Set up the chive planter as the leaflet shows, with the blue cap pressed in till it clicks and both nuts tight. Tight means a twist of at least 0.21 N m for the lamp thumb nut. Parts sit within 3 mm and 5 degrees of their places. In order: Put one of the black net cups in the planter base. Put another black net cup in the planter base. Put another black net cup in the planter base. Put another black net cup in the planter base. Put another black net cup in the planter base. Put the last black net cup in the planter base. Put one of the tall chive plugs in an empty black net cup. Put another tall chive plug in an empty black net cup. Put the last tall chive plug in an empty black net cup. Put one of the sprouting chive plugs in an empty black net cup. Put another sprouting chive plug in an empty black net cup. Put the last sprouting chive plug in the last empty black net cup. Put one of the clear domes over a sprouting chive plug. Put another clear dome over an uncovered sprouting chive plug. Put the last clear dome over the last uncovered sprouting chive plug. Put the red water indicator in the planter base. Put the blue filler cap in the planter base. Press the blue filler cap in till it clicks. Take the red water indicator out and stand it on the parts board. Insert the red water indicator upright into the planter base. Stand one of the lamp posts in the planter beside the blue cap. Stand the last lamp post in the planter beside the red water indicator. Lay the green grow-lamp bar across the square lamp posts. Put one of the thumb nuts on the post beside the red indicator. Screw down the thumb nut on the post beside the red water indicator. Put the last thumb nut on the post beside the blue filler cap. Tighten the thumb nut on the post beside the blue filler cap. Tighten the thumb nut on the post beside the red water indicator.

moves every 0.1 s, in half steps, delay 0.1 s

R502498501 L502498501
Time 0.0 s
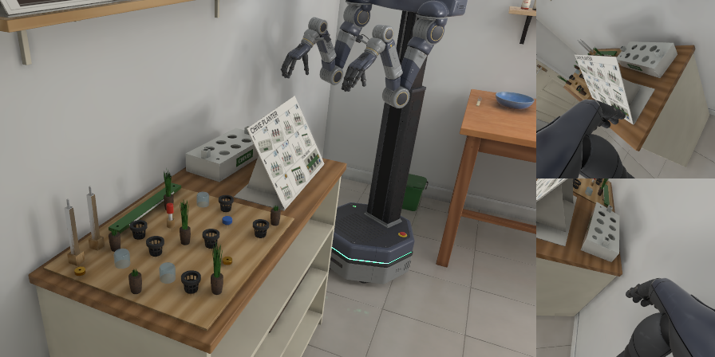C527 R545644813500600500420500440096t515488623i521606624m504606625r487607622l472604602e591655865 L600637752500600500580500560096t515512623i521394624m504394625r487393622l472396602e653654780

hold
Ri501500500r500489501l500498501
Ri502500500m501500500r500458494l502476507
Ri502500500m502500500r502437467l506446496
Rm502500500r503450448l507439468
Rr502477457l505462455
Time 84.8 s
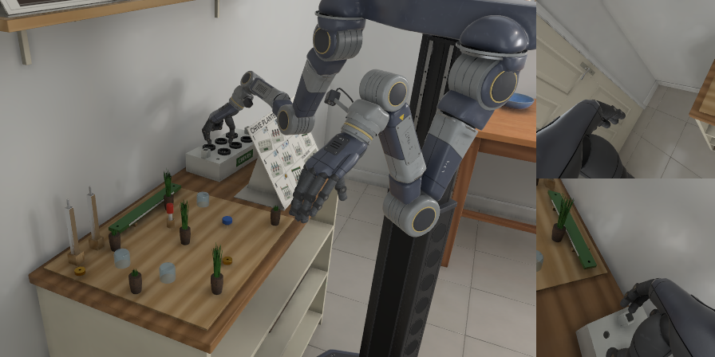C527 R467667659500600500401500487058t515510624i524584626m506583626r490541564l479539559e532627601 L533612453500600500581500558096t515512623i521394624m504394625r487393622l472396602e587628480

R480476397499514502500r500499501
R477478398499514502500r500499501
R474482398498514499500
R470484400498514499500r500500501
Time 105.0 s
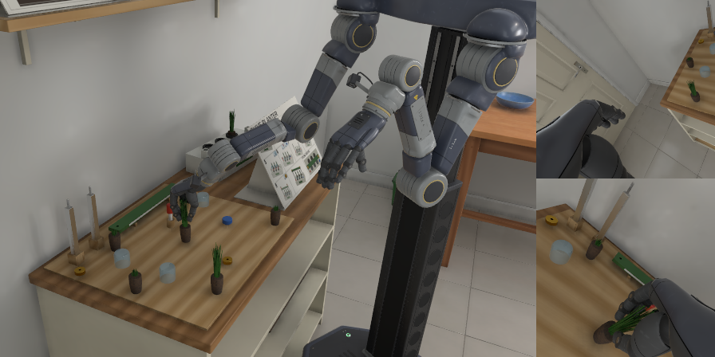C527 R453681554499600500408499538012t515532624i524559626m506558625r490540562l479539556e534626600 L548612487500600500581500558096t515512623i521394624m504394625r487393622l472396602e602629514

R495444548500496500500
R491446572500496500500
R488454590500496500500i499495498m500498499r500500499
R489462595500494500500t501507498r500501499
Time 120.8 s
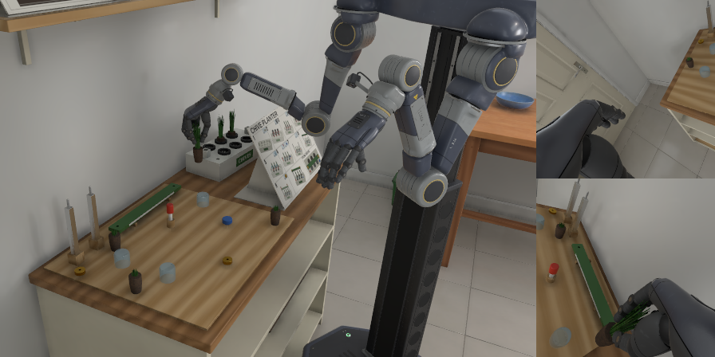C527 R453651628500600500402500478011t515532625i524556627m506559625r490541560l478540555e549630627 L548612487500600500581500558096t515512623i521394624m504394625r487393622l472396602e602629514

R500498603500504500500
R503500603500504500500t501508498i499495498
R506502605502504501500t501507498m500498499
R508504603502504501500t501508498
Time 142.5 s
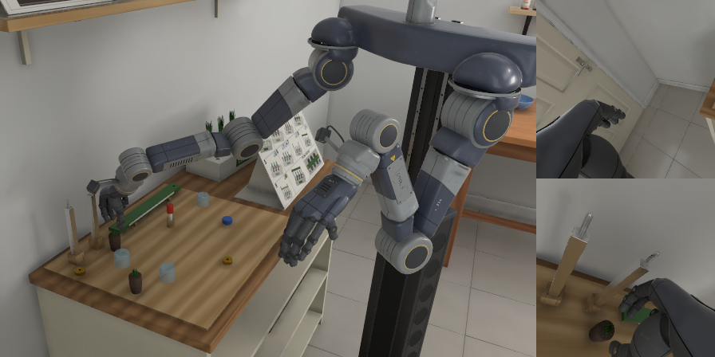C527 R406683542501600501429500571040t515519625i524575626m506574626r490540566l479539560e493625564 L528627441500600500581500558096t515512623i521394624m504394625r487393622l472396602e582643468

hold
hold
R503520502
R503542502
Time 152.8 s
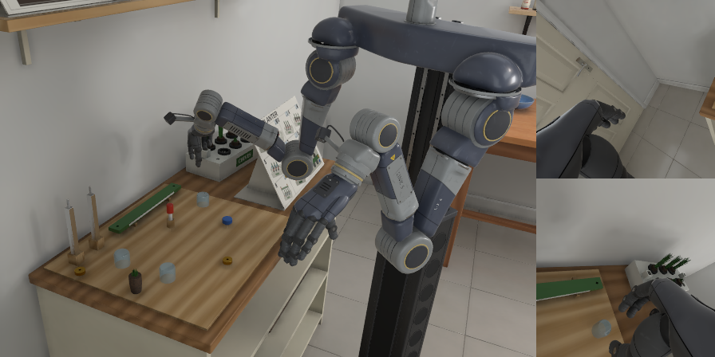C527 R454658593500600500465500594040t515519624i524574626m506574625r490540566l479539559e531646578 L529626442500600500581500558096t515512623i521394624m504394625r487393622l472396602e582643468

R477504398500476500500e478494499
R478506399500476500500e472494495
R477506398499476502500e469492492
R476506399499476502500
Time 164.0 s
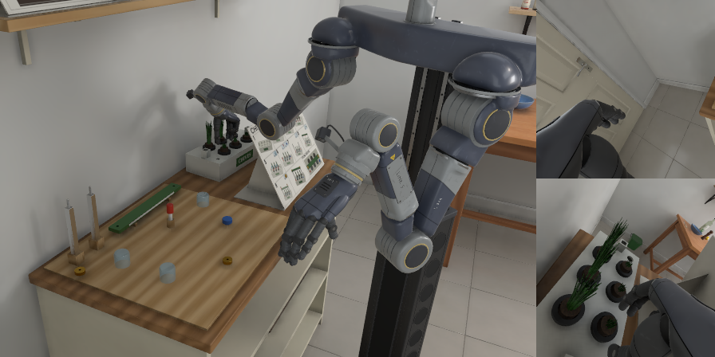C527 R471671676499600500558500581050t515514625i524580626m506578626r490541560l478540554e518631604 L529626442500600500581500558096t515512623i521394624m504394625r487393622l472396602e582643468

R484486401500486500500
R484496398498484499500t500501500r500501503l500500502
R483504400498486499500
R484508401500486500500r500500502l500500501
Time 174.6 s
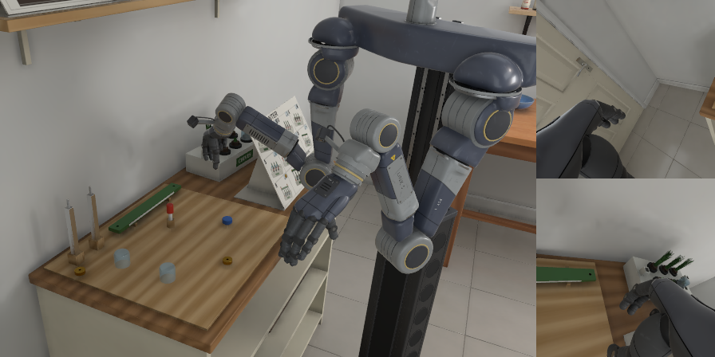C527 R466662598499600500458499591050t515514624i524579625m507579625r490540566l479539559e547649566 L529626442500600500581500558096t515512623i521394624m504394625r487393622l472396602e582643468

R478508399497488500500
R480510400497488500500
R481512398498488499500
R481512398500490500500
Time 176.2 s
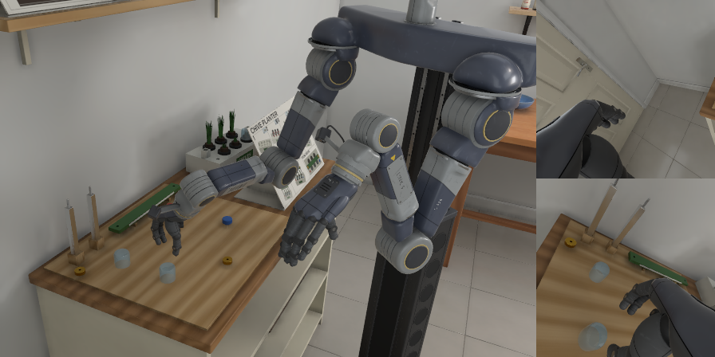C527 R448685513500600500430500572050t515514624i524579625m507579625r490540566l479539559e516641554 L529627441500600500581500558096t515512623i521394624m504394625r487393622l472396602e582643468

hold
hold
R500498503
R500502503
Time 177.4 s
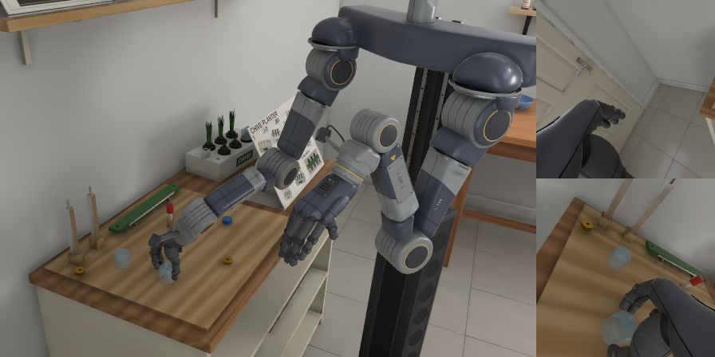C527 R448699512500600500429500571050t515514624i524579625m507579625r490540566l479539559e518642554 L529626442500600500581500558096t515512623i521394624m504394625r487393622l472396602e582643468

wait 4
R502496501
hold
hold
R502500501
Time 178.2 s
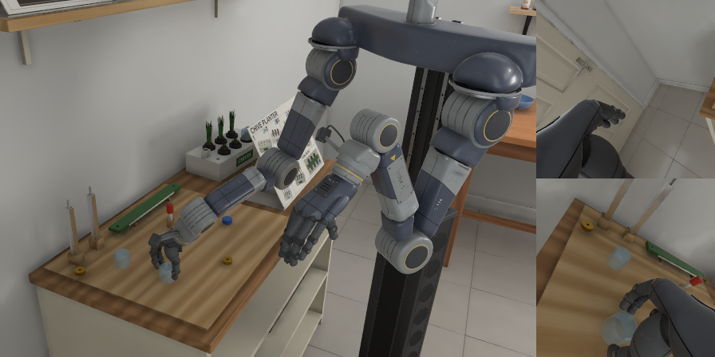C527 R447698512500600500429500571050t515514624i524579625m507579625r490540566l479539559e518642554 L529627442500600500581500558096t515512623i521394624m504394625r487393622l472396602e582643468

Rt500505500i500495500m500495500
hold
Rt499505500m500495500
R502498501t499504500i500496500m500495500
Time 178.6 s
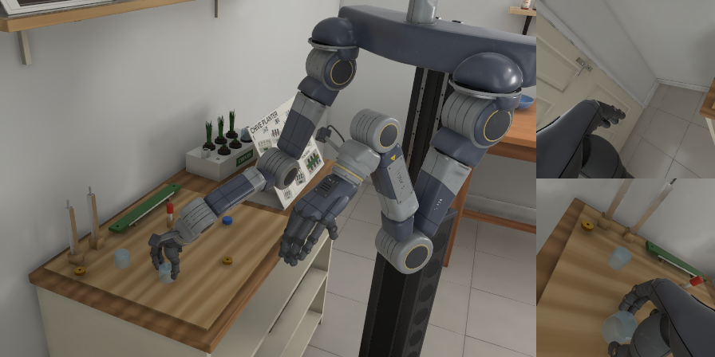C527 R447699512500600500429500571041t515519625i524574625m507575625r490540566l479539559e518642554 L529627442500600500581500558096t515512623i521394624m504394625r487393622l472396602e582643468

Rt500504500i500496500m500495500
Rt500504500i500496501m500495500
Rt500502499i499500500m500499499
Rt501507499i499499500m500498499r500500499l500500499
Rt501508498i499498499m500497498r500500497l500500497
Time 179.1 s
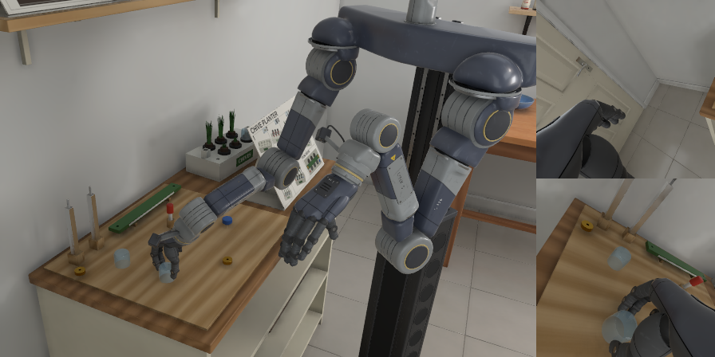C527 R447698512500600500429500571037t515520625i524572626m507572626r490540566l479539559e518642554 L529626442500600500581500558096t515512623i521394624m504394625r487393622l472396602e582643468

Rt500508499i500496499m500496499
R502492501m500495499r500500497
R502478501r500500497l501501498e492498504
R499460512500504500500l501501498e491498509
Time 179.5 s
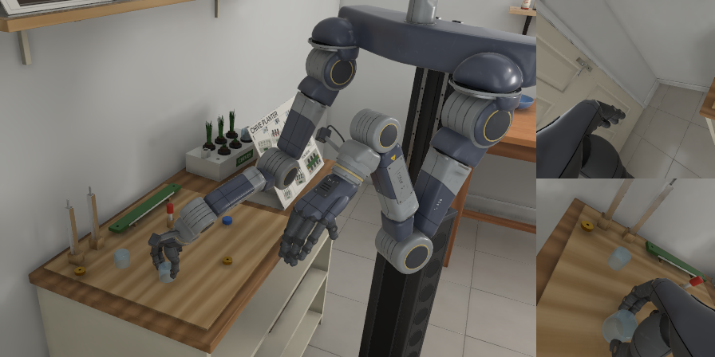C527 R447697512500600500429500571036t515521624i524572625m507571625r491540562l479539556e517642554 L529627442500600500581500558096t515512623i521394624m504394625r487393622l472396602e582643468

R494444530500510500500r500500497l501501498
R490440552500514500500m499496499r499501498l500500498
R484444574500518500500
R481450589500520500500r499501499l500501498
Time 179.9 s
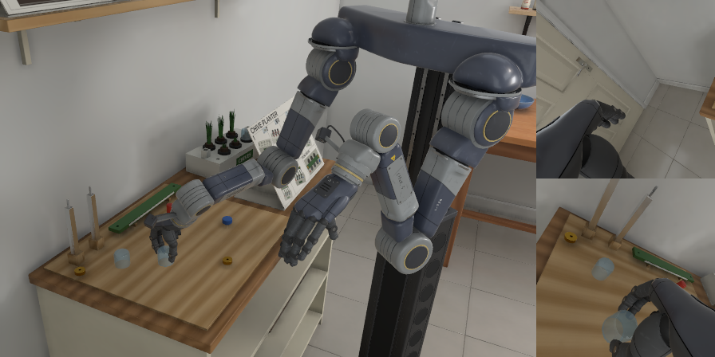C527 R445686520499600500435500576036t515521624i524572625m506571625r490540559l479540554e517643558 L529627441500600500581500558096t515512623i521394624m504394625r487393622l472396602e582643468

R481458597500520500500
R481466599502518501500
R480470601502518501500r500501499
R480472601500520500500
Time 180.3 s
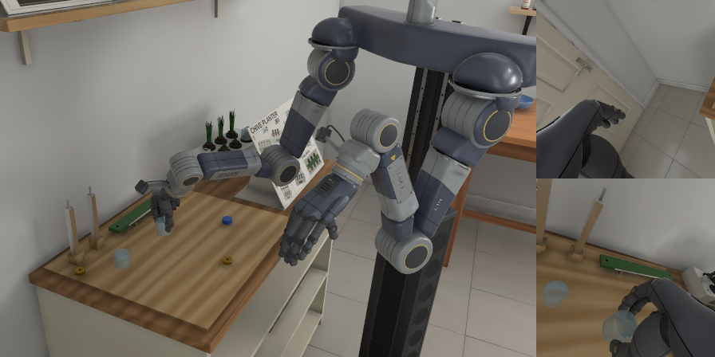C527 R440677542499600500447500585036t515521624i524572625m506571625r490541558l478542552e519643563 L529626442500600500581500558096t515512623i521394624m504394625r487393622l472396602e582643468

R484474602500520500500
R487478601503520500500e492496526
R489480602503520500500
R492480605500520500500
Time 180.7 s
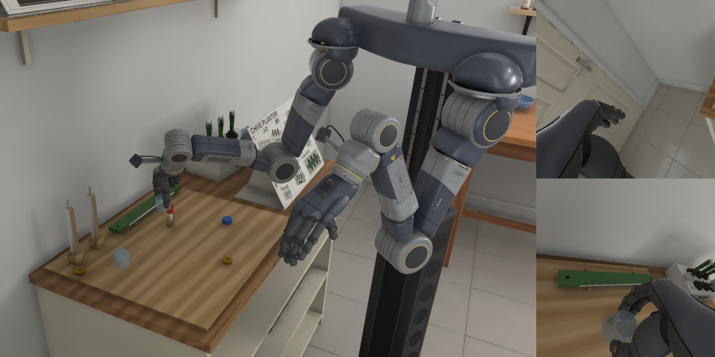C527 R437672565500600500461500592036t515521624i524572625m506571625r490542558l479542552e518643568 L529627442500600500581500558096t515512623i521394624m504394625r487393622l472396602e582643468

R495482604499520502500
R499482605502518501500
R504484606502518501500
R506486605500520500500
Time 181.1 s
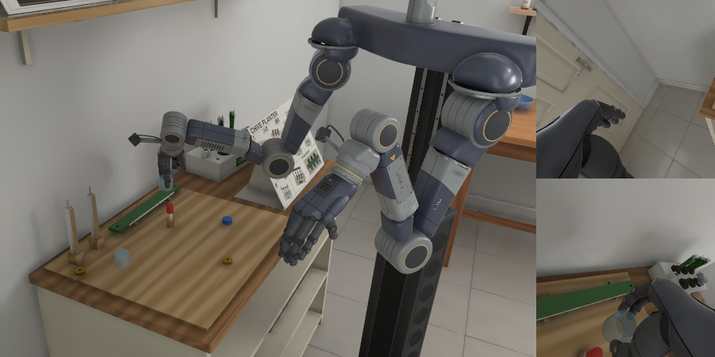C527 R435668588499600500475500597036t515521624i524572625m506571625r490542558l479542552e517642573 L529626442500600500581500558096t515512623i521394624m504394625r487393622l472396602e582643468

R512488604500520500500
R518488603502520501500
R520488603502520501500
R526490602500520500500e494490533
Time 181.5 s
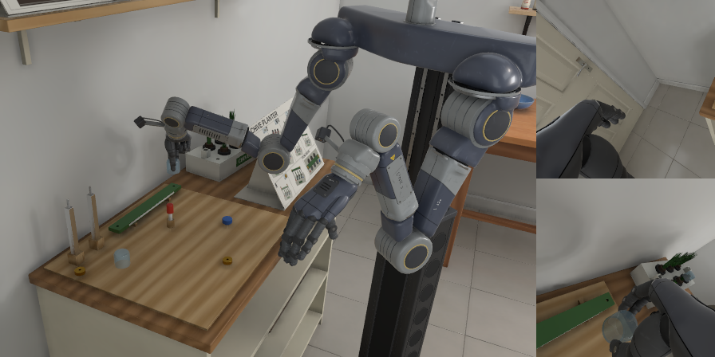C527 R438666612499600500490500600036t515521624i524572625m506571625r490542558l479542552e515640578 L528626442500600500581500558096t515512623i521394624m504394625r487393622l472396602e582643468

R530490602500518500500
R534492600502518501500
R538492598502520501500
R542492596500520500500
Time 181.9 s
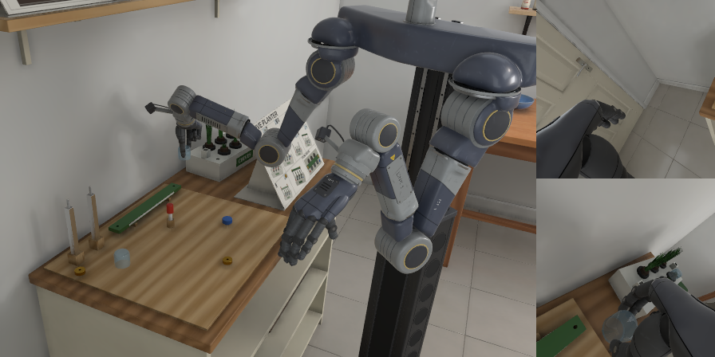C527 R444664634499600500505500600036t515521624i524572625m506571625r490542558l479542552e514638585 L529626442500600500581500558096t515512623i521394624m504394625r487393622l472396602e582643468

R545494596500520500500
R549496593503520500500t499508499m501497499
R552496593502520501500
R556496591500520500500
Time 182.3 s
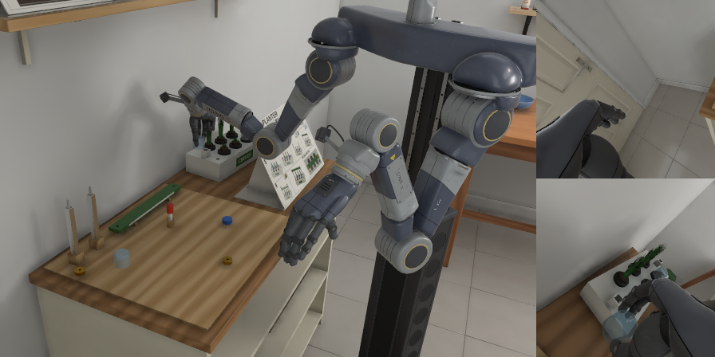C527 R454664656500600500520500598036t514521624i524572625m506571625r490542558l479542552e514635592 L528626442500600500581500558096t515512623i521394624m504394625r487393622l472396602e582643468

R557498592500518500500e506482541
R559500590502518501500
R560502589502520501500
R561506587500520500500
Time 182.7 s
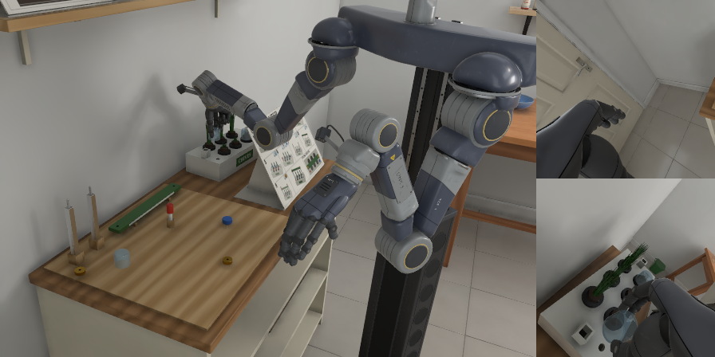C527 R466664676499600500534501594036t514521625i524572625m507572625r490542558l479542552e514631601 L529626442500600500581500558096t515512623i521394624m504394625r487393622l472396602e582643468

R562510586501520498500
R558516578503518500500
R548524563502516501500
R533522543502512501500t501507499m499496499
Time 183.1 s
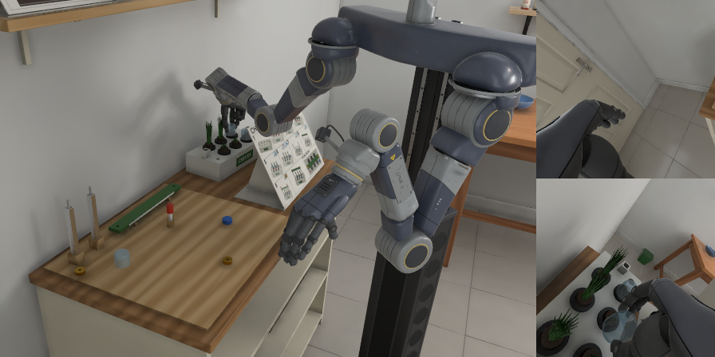C527 R479668695500600500548501588036t514521625i524572625m507572625r490542558l479542552e515624610 L529626442500600500581500558096t515512623i521394624m504394625r487393622l472396602e582643468

R516510519
hold
hold
hold
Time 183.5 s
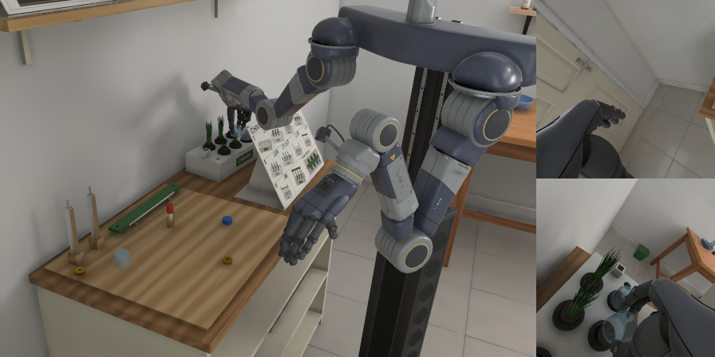C527 R481670699499600500551500586036t514521625i524572625m506571625r490542558l479542552e515623611 L528626442500600500581500558096t515512623i521394624m504394625r487393622l472396602e582643468

hold
R501518498
R501536496
R501540496
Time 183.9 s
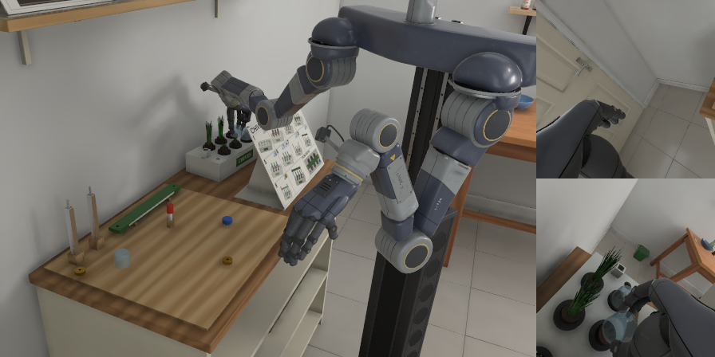C527 R481673698499600500551500586036t514521625i524572625m506571625r490542558l479542552e515623611 L529626442500600500581500558096t515512623i521394624m504394625r487393622l472396602e582643468

R500532497
R501516498
hold
R506498499
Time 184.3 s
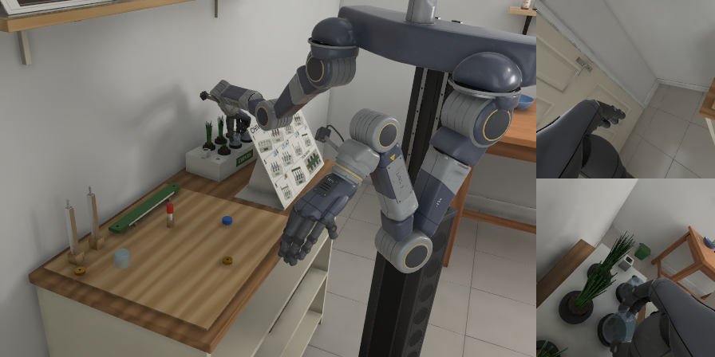C527 R481679698500600500551500586036t514521625i524572625m506571625r490542558l479542552e515623611 L528626442500600500581500558096t515512623i521394624m504394625r487393622l472396602e582643468

hold
Rt501506499m500497499
Rt500502500i500499500m500499500
R503496500t500499500i500501500m500501500
Rt500498500i500502500m500502500
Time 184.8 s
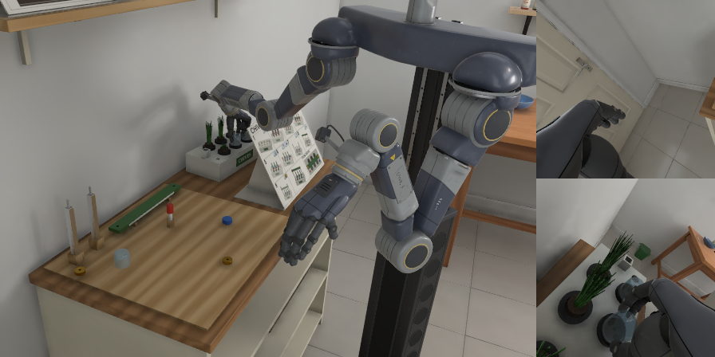C527 R481679698499600500551500586037t514520625i524572625m506572626r490542558l479542552e515624611 L529626442500600500581500558096t515512623i521394624m504394625r487393622l472396602e582643468

R503490500t500497500i500504500m500504500
R503470500t500496500i500505500m500505500
R501452496t500495500i500505500m500506500r500500503l500499502
R493446475500492500500t501496500r500500504l501497503
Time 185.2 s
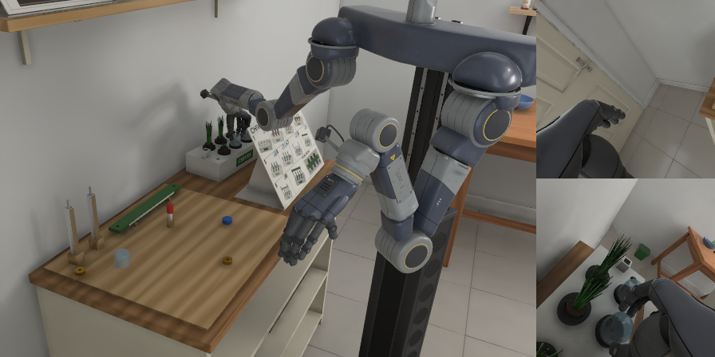C527 R481674698499600500551500586045t514517625i524577625m506577626r490542558l479542552e515624610 L528626442500600500581500558096t515512623i521394624m504394625r487393622l472396602e582643468

R486450451500482500500t501498500r500499503l501497504
R478458428500476500500r500500502l501498503
R469468412498474499500r500500502l500500502e517540456
R465476404498474499500r500500502l500500502
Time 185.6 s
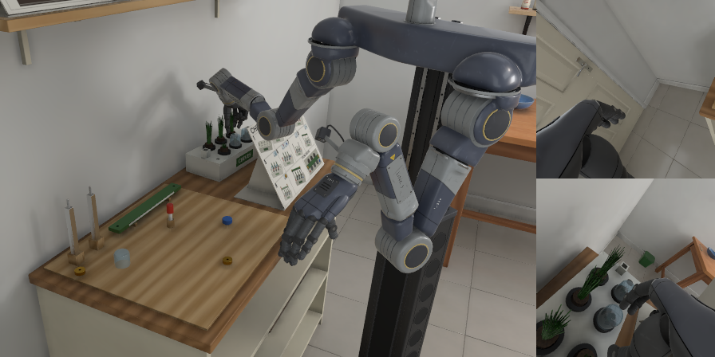C527 R476664686499600501538500592050t515514625i524579625m506580626r490541562l479538556e518632601 L529626442500600500581500558096t515512623i521394624m504394625r487393622l472396602e582643468

R464482401500474500500r500500502
R466488400500474500500r500500502l500500502
R466490400497472500500r500500502
R463492400497472500500
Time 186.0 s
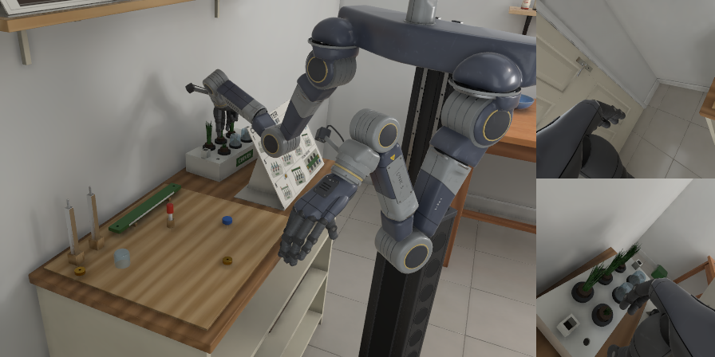C527 R468661664499600501519499598050t515514625i524579625m506580626r490541564l479538559e521640590 L528626442500600500581500558096t515512623i521394624m504394625r487393622l472396602e582643468

R463496400500474500500r500499501l500501501
R464498401500474500500r500499501
R464498401498472499500e515512476
R466500400498472499500
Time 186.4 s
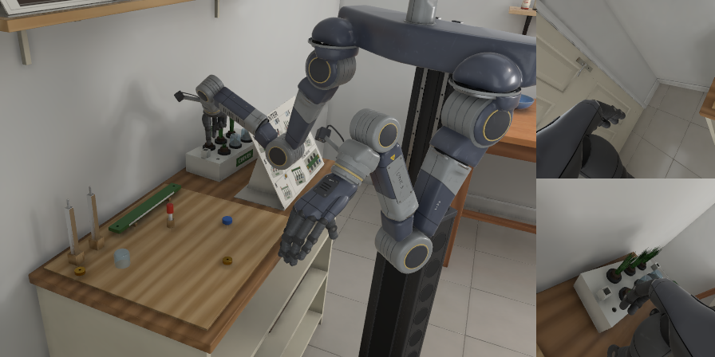C527 R459660642499600501498499600050t515514625i524579625m506580626r490540566l478539560e525643583 L528626442500600500581500558096t515512623i521394624m504394625r487393622l472396602e582643468

R466502400499474502500
R463502400499474502500
R464502401498474499500
R464504401498474499500
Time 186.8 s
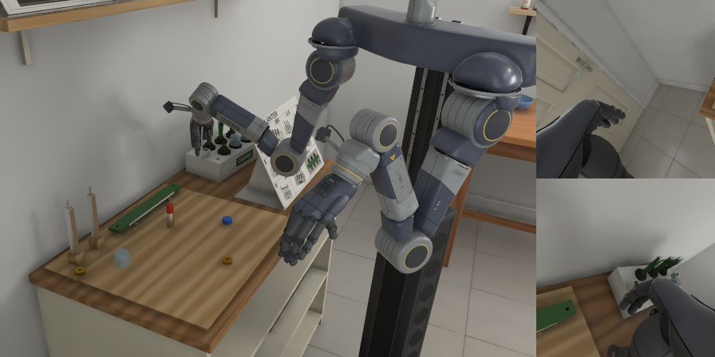C527 R451660619499600500477499597050t515514625i524579625m506580626r490540566l478539560e526645578 L529626442500600500581500558096t515512623i521394624m504394625r487393622l472396602e582643468

R464506401500472500500
R464508401500472500500
R464508401499474502500
R464508401499474502500e486496495
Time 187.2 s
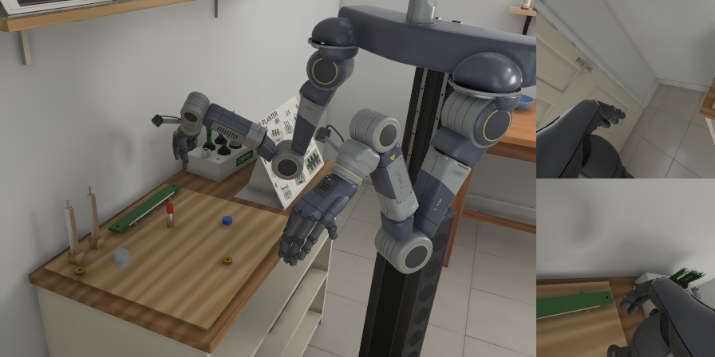C527 R442662597500600500458500591050t515514625i524579625m506580626r490540566l478539560e525645574 L529626442500600500581500558096t515512623i521394624m504394625r487393622l472396602e582643468

R464510401500472500500e482494497
R466512402500472500500
R464514401499474502500
R464516401499474502500
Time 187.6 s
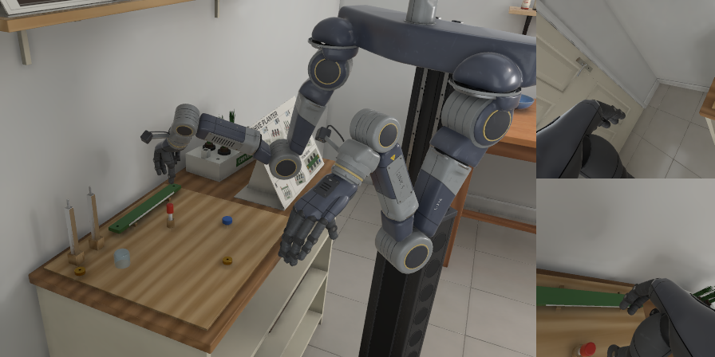C527 R434665575500600501440499580050t515514625i524579625m506580626r490540566l478539560e520643573 L529626442500600500581500558096t515512623i521394624m504394625r487393622l472396602e582643468

R466518403500474500500
R466520402500472500500
R465524404499472502500
R467528405497474500500
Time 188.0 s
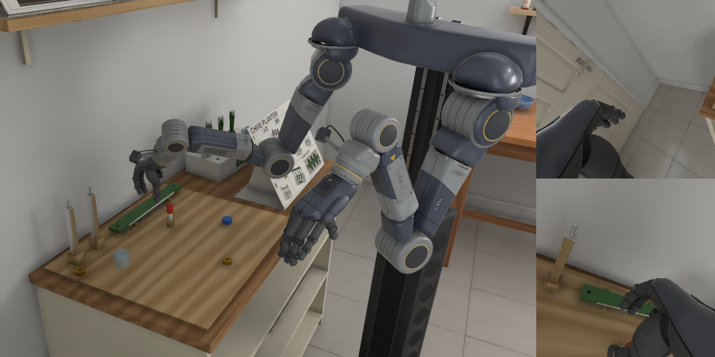C527 R425670553500600501425499566050t515514625i524579625m506580626r490540566l478539560e513641568 L529626442500600500581500558096t515512623i521394624m504394625r487393622l472396602e582643468

R468532406497474500500e462480481
R468538411499472502500
R470546418499474502500
R476554437499476502500
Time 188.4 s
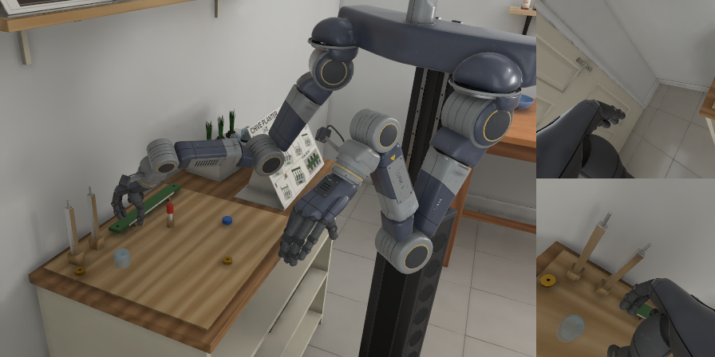C527 R417678533500600500413500549050t515514625i524579625m506580626r490540566l478539560e506636563 L529627442500600500581500558096t515512623i521394624m504394625r487393622l472396602e582643468

R486556458499480502500
R496534482499488502500
R500510497
hold
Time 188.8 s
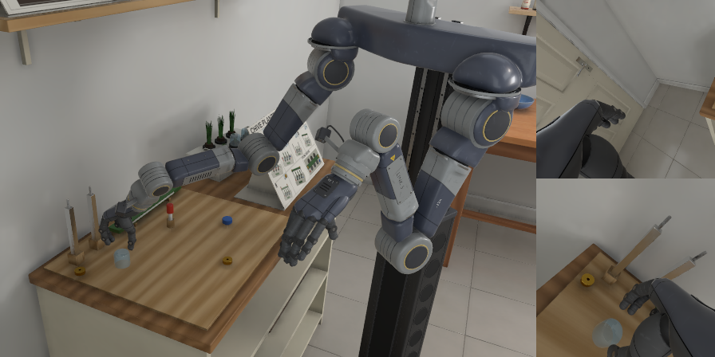C527 R414688524500600500407500538050t515514625i524579625m506580626r490540566l478539560e504635561 L528627442500600500581500558096t515512623i521394624m504394625r487393622l472396602e582643468

hold
R505520503
R507542505
R505546503
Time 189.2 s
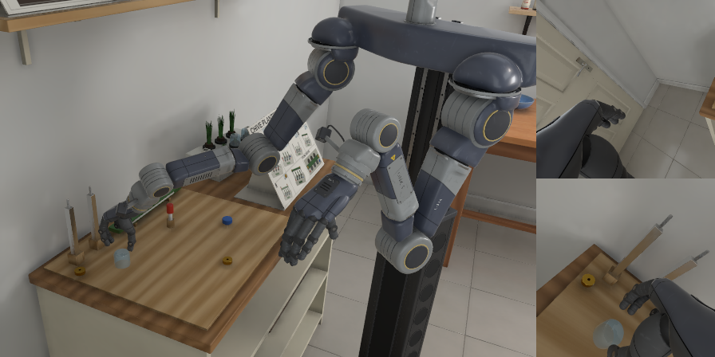C527 R415692525500600500408500538050t515514625i524579625m506580626r490540566l478539560e505636561 L529626442500600500581500558096t515512623i521394624m504394625r487393622l472396602e582643468

R503538502
R503522502
hold
hold
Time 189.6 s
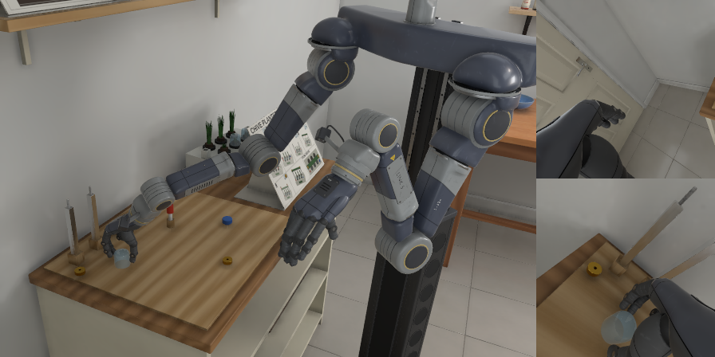C527 R415699525500600500408500538050t515514625i524579625m506580626r490540566l478539560e505636560 L529627442500600500581500558096t515512623i521394624m504394625r487393622l472396602e582643468

hold
Rt500505500i500495500m500495500
hold
Rt500505500i500495500m500495500
Rt500505500i500495500m500495500
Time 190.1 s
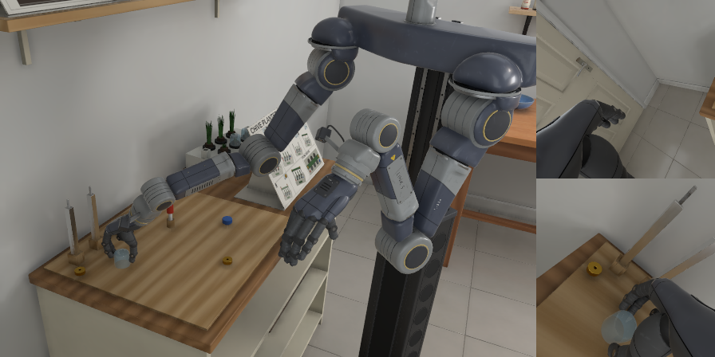C527 R415698525499600500408500538042t515518625i524575625m506575626r490540566l478539560e505636560 L529626442500600500581500558096t515512623i521394624m504394625r487393622l472396602e582643468

Rt500505500i500495500m500495500
Rt500501500i500498500m500495500
Ri500501500m500494500
Rt500505499i499498500m500499499
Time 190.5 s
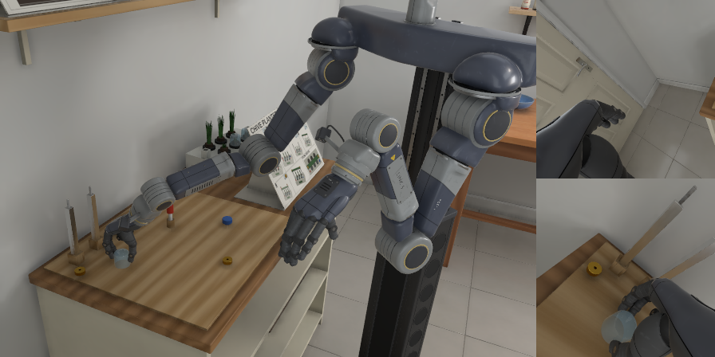C527 R415698525499600500408500538037t515519625i524572626m506570626r490540566l478539560e505636560 L529626442500600500581500558096t515512623i521394624m504394625r487393622l472396602e582643468

Rt501511498i499496499m500498498r500500498l501500498
Rt501509499m500499499r500500497
R503492500t500506499i500497499r500500497l501500497
R503478500r500500497
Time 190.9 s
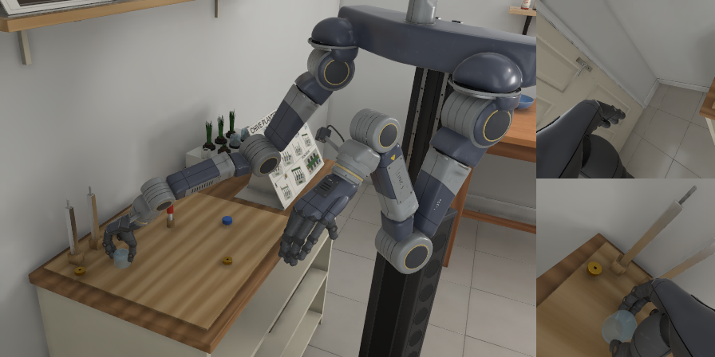C527 R415698525499600500408500538035t515521625i524572625m506571625r490540564l479539558e505636560 L529627442500600500581500558096t515512623i521394624m504394625r487393622l472396602e582643468

R506460509500506500500m500497499l500500498
R512446528500518500500r500501498l500500498
R520440551500526500500t501507499r500501498l500501498
R528444571500532500500i499496500
